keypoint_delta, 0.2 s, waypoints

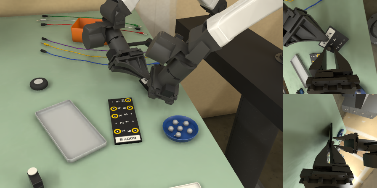R 35 528 782, 46 51 -73, 41 -85 -33, 5. L 50 524 746, -40 85 34, 91 41 6, 24. Camera 563, 2 60 80, 100 -3 0

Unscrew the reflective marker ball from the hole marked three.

R500500500502495498498504502 L497500498498505483499492515
